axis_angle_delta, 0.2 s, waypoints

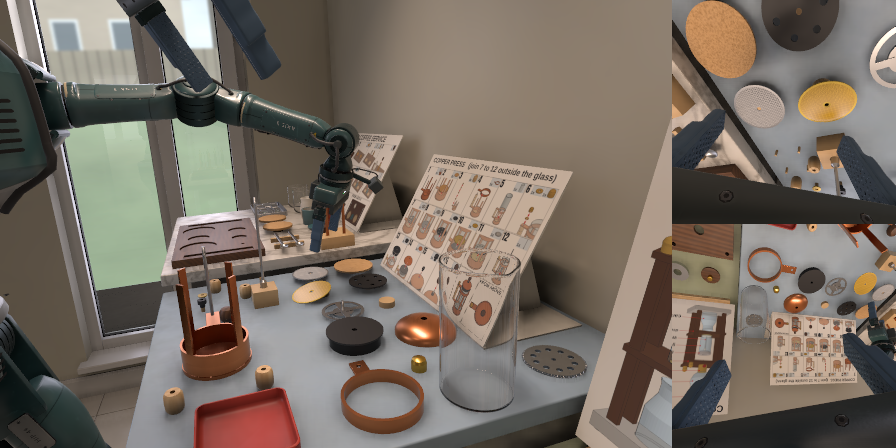R 393 -253 415, 50 24 -83, -44 90 0, 110. L 586 189 122, -17 23 -96, -57 -82 -10, 110. Base. Camera 367 -678 367, 26 93 -24, 96 -29 -6

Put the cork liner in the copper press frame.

right position: 0.0 0.0 -0.1
left position: 1.8 1.7 -0.9; rotation: 0.19 -0.52 0.83 18.3
base: 0.0 0.0 0.0
